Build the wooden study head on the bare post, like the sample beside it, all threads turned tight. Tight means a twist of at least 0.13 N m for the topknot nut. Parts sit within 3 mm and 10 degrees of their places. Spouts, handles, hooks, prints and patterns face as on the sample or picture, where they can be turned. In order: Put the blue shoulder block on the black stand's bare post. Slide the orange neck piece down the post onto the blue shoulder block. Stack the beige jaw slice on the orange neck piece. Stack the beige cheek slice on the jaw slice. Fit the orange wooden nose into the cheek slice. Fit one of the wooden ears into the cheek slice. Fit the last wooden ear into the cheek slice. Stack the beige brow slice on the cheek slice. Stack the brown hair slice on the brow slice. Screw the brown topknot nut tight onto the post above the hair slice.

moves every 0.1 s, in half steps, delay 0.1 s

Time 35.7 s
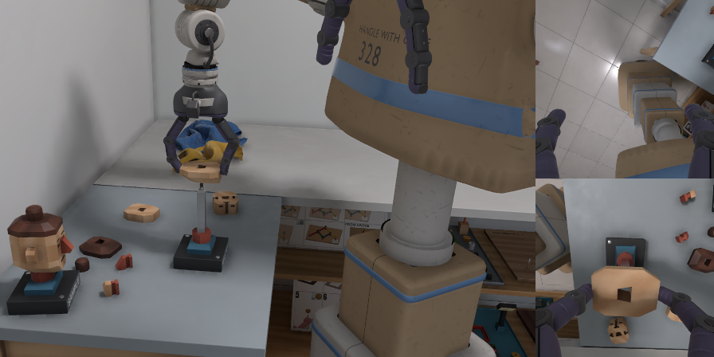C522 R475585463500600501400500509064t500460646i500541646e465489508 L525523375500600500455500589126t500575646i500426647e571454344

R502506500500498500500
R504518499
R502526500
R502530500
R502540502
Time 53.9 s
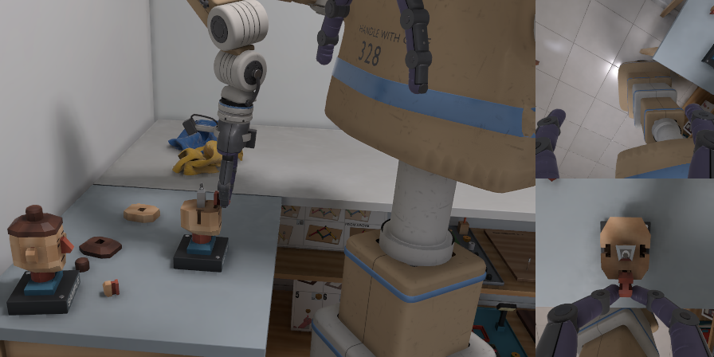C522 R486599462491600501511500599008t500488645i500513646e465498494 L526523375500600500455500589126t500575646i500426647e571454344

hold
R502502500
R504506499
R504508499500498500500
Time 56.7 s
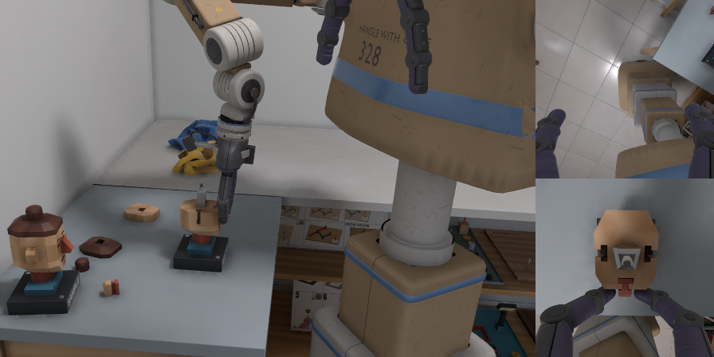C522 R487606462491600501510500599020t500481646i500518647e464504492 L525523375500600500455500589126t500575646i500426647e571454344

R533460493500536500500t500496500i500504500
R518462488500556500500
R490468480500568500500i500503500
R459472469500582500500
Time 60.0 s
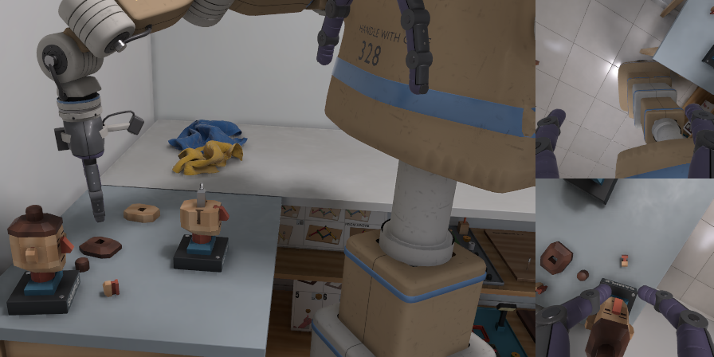C522 R438592431506600502536500407028t500477646i500522647e479510462 L526524375500600500455500589126t500575646i500426647e571455344

R505532505e495530505 L502534502e494536501
R505542505e496542503 L501544504e494544499
R505556505e498552500 L503554504e491552494
R505552505e498550498 L502550502e493550495
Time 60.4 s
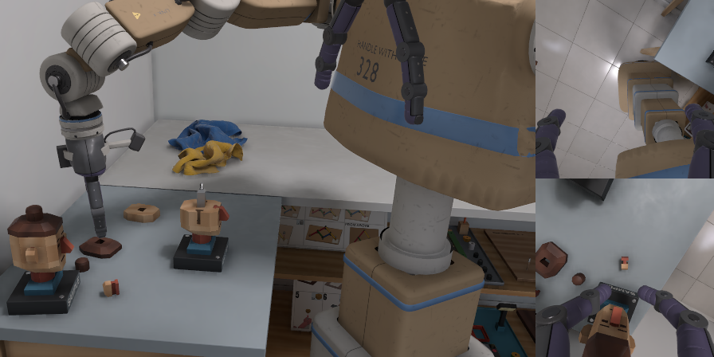C522 R438602431507600502536500407028t500477646i500522647e477518463 L525533375500600500455500589126t500575646i500426647e570464343

R505542505e498546498 L502542502e496546499
R505534503e498542498 L503536504e496542501
R505540503e500544498 L503540504e494544499
R505540505e498544498 L502540502e494542499
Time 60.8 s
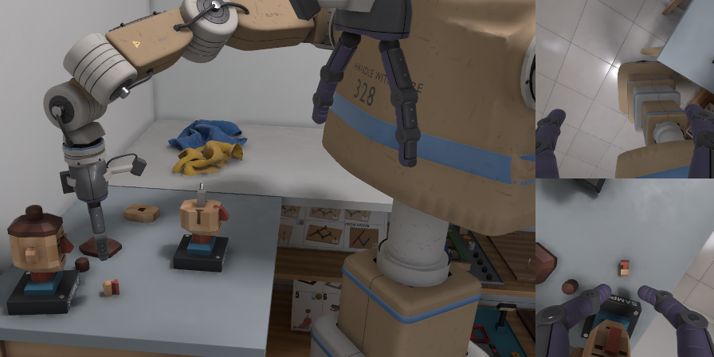C522 R438611431507600502536500407028t500477646i500522647e477527463 L526542375500600500455500589126t500575646i500426647e570473343

R505534505e498540498 L502536502e496540501
R505534503e498540498 L502534502e496540501
R503536504e498542498 L503536504e496542501
R503528504e498538498 L503530504e497538505
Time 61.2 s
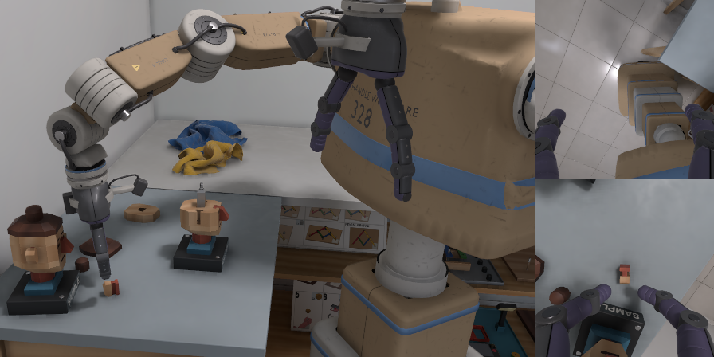C522 R438619431507600502536500407028t500477646i500522647e476535464 L526551375500600500455500589126t500575646i500426647e570481342

R505516505e498528500 L502518502e499528506
Re500514500
R505498505 L503498504
hold
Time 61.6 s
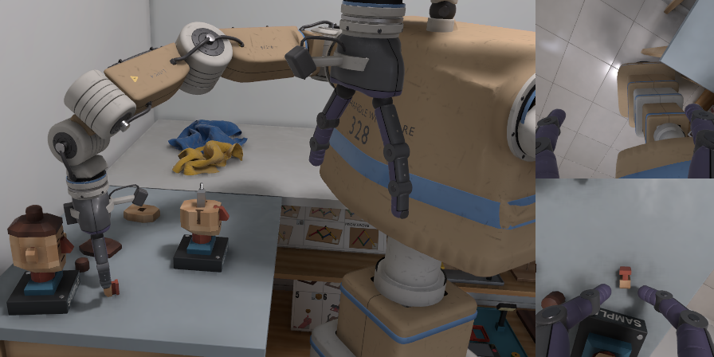C522 R438621431506600502536500407028t500477646i500522647e475537464 L526553375500600500455500589126t500575646i500426647e570484343

hold
hold
R505504503
R505512503
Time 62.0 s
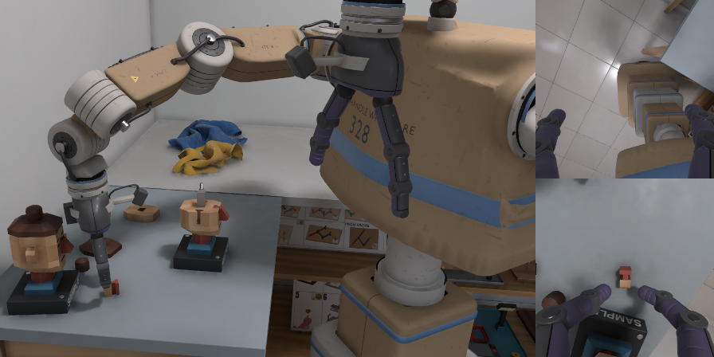C522 R438622431507600502536500407028t500477646i500522647e475538464 L526553375500600500455500589126t500575646i500426647e570484343

R507522503
R505526505t500504500i500495500
R505520505
R505512503t500504500i500495500
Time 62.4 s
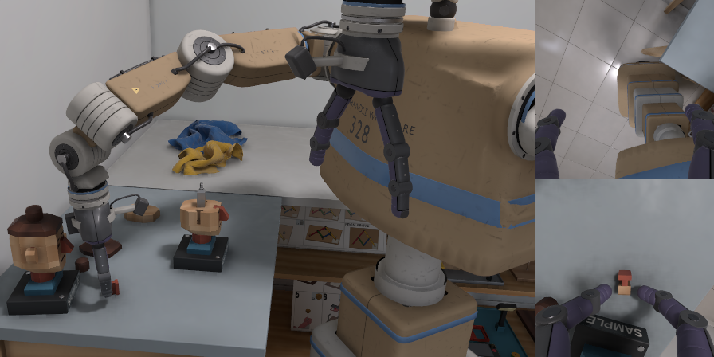C522 R438627431507600503536500407023t500480646i500519647e476541463 L526553375500600500455500589126t500575646i500426647e570484343

Rt500504500i500495500
Rt500504500i500495500
Rt500504500i500495500
R505498505t500504500i500495500
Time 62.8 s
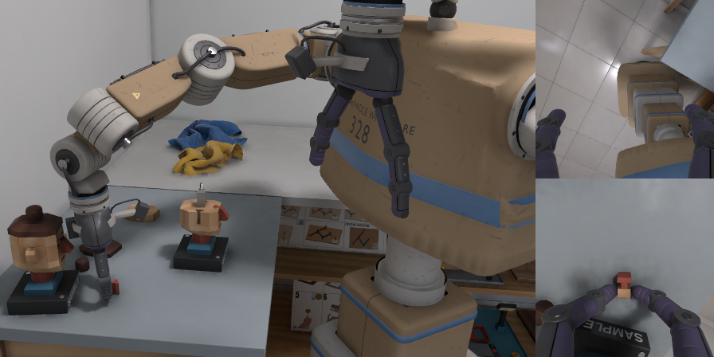C522 R438628431507600502536500407013t500484646i500514647e476542463 L526553375500600500455500589126t500575646i500426647e570484343

Rt500504500i500495500
Rt500501500i500498499
R505496505500498500500t500504498i500492496
R505484505t500508496i500487493
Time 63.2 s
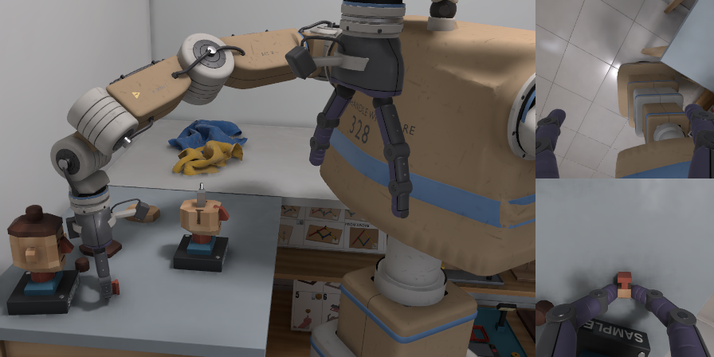C522 R438628431507600502537500407010t500486646i500512647e476542463 L526553375500600500455500589126t500575646i500426647e570485343

R507470507500496500500t500510496i500484493
R521456512500486500500t500510496
R540446518500470500500
R563436528500450500500
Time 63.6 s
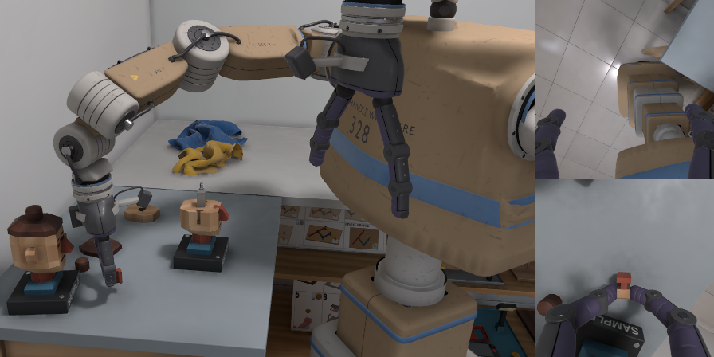C522 R442620432506600503547500412008t500486645i500511646e472534470 L526553375500600500455500589126t500575646i500426647e570485343

R581432537500432500500e478418572
R594430540502422498500e494414560
R598430544504418497500e504420552
R592434541502422498500e514426540
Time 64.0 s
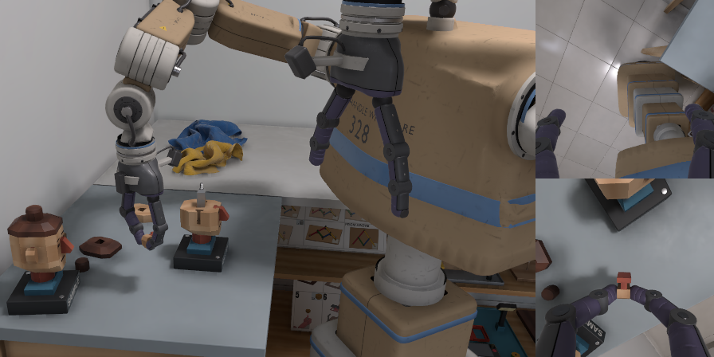C522 R459606440502600506585501448008t500486645i500511646e469516485 L526553375500600500455500589126t500575646i500426647e570485343

R584442540504430497500e521430533
R569462547504446497500e514452532
R549484551503462495500e503476536
R527502546501480496500
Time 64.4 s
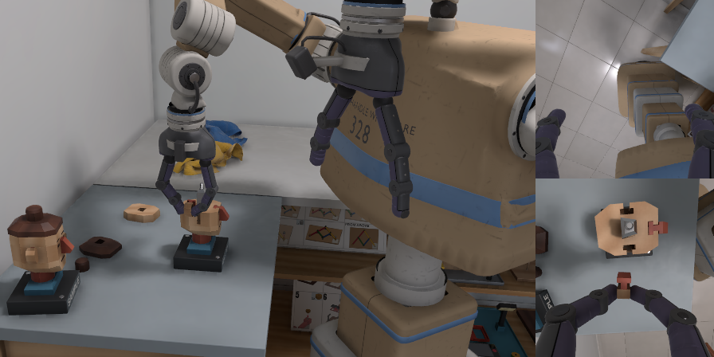C522 R473598449500600507599501486008t500486645i500511646e471505493 L526553375500600500455500589126t500575646i500426647e570485343

R511508535502492498500
R506506521
hold
hold
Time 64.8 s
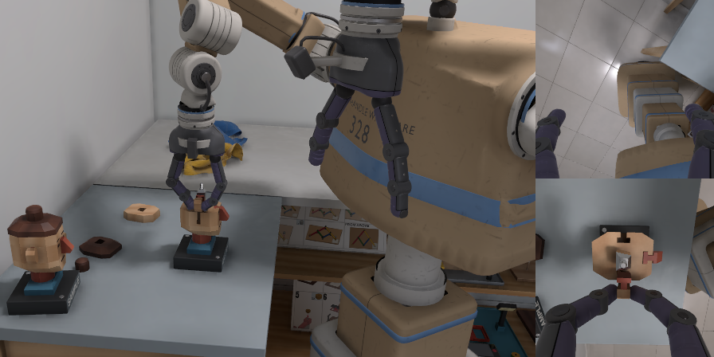C522 R475599454501600508599500490008t500486645i500511646e470505497 L525553375500600500455500589126t500575646i500426647e570485343

hold
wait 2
R500498500
R500500498
hold
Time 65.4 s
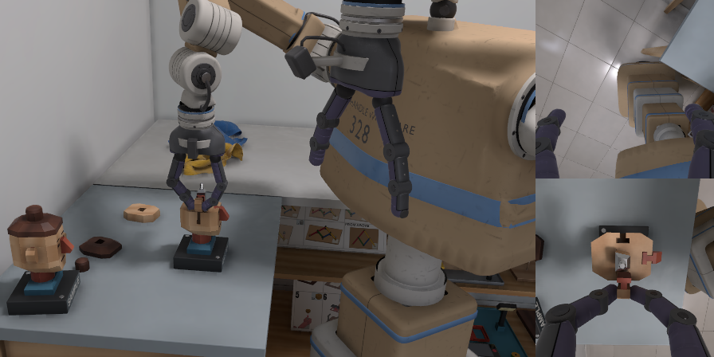C522 R474599453501600508599500490008t500486645i500511646e470506497 L526553375500600500455500589126t500575646i500426647e570485343

hold
hold
R502500500500498502500
R500504498
R500508500502498502500
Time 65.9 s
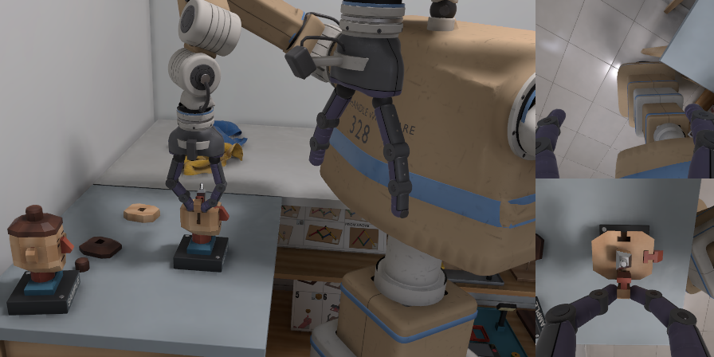C522 R474600453500600508600501490008t500486645i500511646e470506496 L526553375500600500455500589126t500575646i500426647e570485343

R502508502
R503506504
hold
R502498502t500510496i500486495
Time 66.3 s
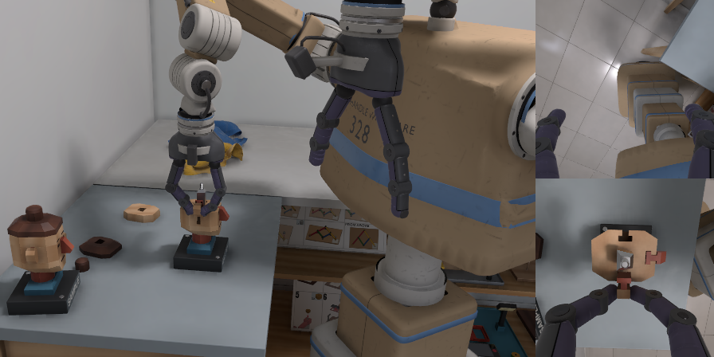C522 R474602453500600509600501491008t500486645i500511646e470507495 L526553375500600500455500589126t500575646i500426647e570485343

hold
hold
R502504502
R502510502
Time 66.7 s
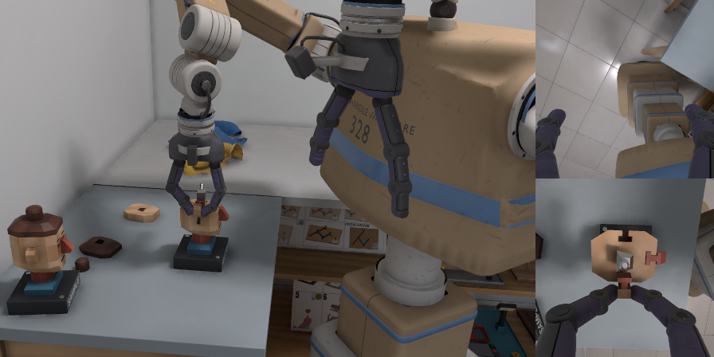C522 R474602453500600509600501491008t500487645i500511647e470507495 L526553375500600500455500589126t500575646i500426647e570485343

R502516502
R500516502t500508497i500489495
R502514502t500503499i500496499
R502508502t500499500i500501500
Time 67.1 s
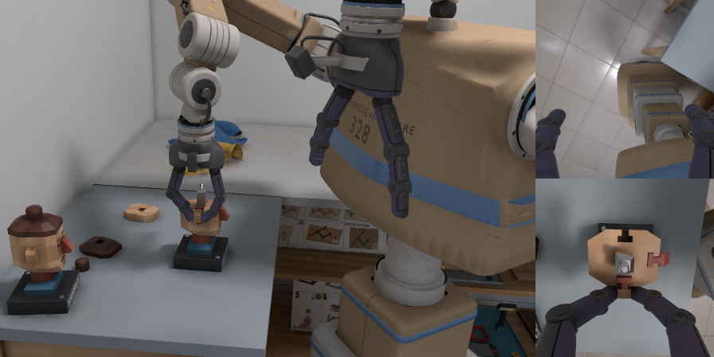C522 R474605453500600509600501491008t500487645i500511647e469510494 L526553375500600500455500589126t500575646i500426647e570485343

R502504500t500497500i500503500
Rt500495500i500505500
Rt500493500i500508499
Rt500496500i500506500
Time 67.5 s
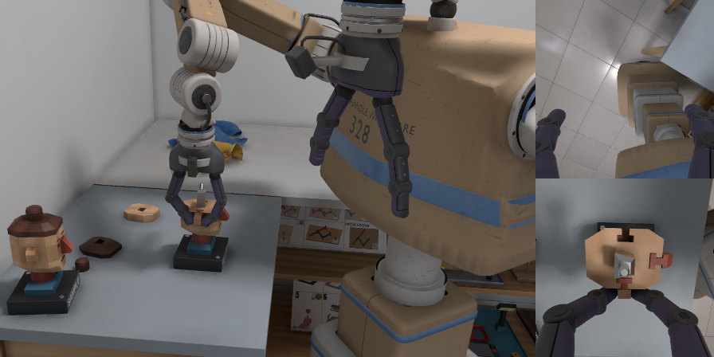C522 R474606453500600509600501491016t500483646i500515647e469510493 L526553375500600500455500589126t500575646i500426647e570485343

R502496500t500499500i500503500
R500488492
R501478484498502500500
R498474480498506500500
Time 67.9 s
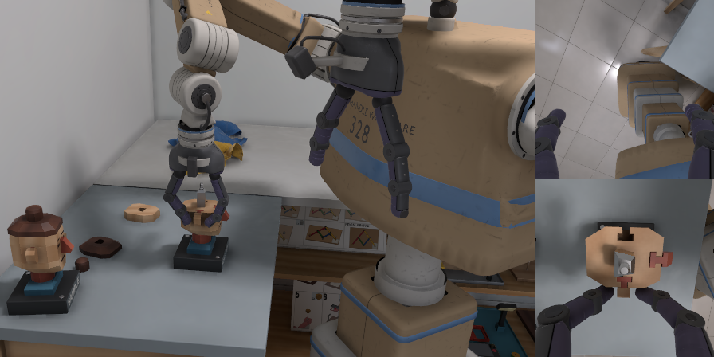C522 R474605452500600509600501491022t500480646i500519647e469509493 L526553375500600500455500589126t500575646i500426647e570485343

R495476483498512500500t500494501i500506500
R475488495496524501500t500491501i500509500
R453500511492534502500t500492500
R426512527491548504500
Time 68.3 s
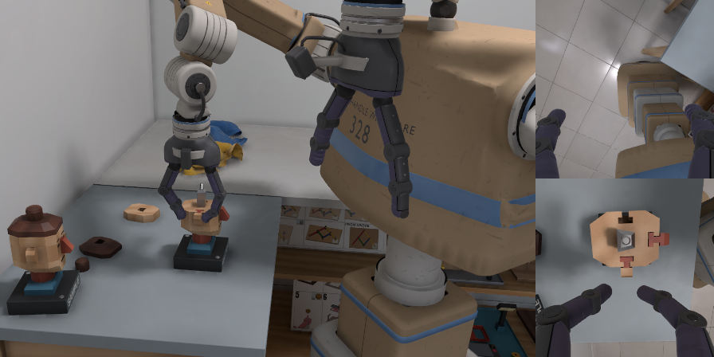C522 R470602449500600507598501479034t500474646i500525647e469509495 L526553375500600500455500589126t500575646i500426647e570485343

R407516535489560504500
R398520539487566507500e484526552
R392522542487570509500
R390520540488572513500
